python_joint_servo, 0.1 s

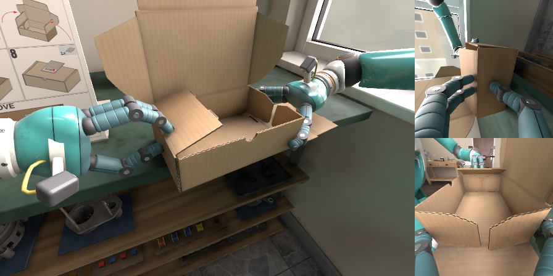R joints 27 57 -24 69 136 -81 -18, 424 -290 826, 3 95 -32, 100 -2 5, 126, tips 0 -85 137, 12 87 137, -12 86 138. L joints 47 41 -56 102 102 -27 -57, 413 -69 864, 10 -94 -32, 1 33 -94, 26, tips 0 19 144, 12 -25 147, -12 -23 146. Torso joints 471. Base. Head -27 38. Camera 184 -39 1034, 70 -36 -62, -45 -89 0
right.servo_j([0.476, 1.002, -0.426, 1.196, 2.370, -1.419, -0.309])
right.gripper.move(0.126)
right.move_thumb(0.000, -0.085, 0.137)
right.move_index(0.012, 0.087, 0.137)
right.move_middle(-0.012, 0.086, 0.138)
left.servo_j([0.817, 0.715, -0.981, 1.787, 1.782, -0.469, -1.002])
left.gripper.move(0.026)
left.move_thumb(0.000, 0.019, 0.144)
left.move_index(0.012, -0.025, 0.147)
left.move_middle(-0.012, -0.023, 0.146)
torso.move(0.471)
base.move(0.000, 0.000, 0.000)
head.move(-0.471, 0.664)

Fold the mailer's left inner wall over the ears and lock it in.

right.servo_j([0.481, 1.001, -0.427, 1.195, 2.369, -1.421, -0.309])
right.move_thumb(0.000, -0.083, 0.138)
right.move_index(0.012, 0.084, 0.139)
right.move_middle(-0.012, 0.085, 0.138)
left.servo_j([0.779, 0.677, -0.968, 1.735, 1.804, -0.479, -1.086])
left.gripper.move(0.015)
left.move_thumb(0.000, 0.021, 0.144)
left.move_index(0.012, -0.019, 0.146)
left.move_middle(-0.012, -0.020, 0.146)
